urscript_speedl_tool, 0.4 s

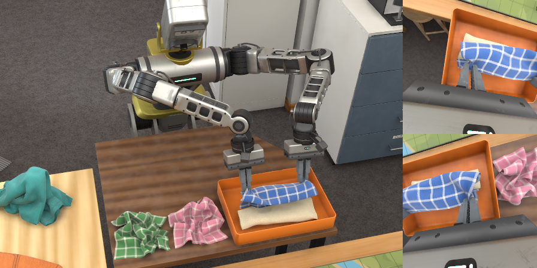R 162 1268 1167, 12 93 -34, -97 3 -26, 3. L 337 1267 1206, 5 93 -36, -98 -4 -22, 7. Base. Camera 2164, 1 67 74, 100 -2 0

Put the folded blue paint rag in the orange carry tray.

speedl(in_tool([-0.078, 0.002, 0.046, 0.00, -0.40, 0.03]), a=5) # right
rq_move(253) # right
speedl(in_tool([-0.081, -0.002, 0.043, 0.01, -0.42, -0.01]), a=5) # left
rq_move(244) # left
set_base([0.000, 0.000, 0.000])
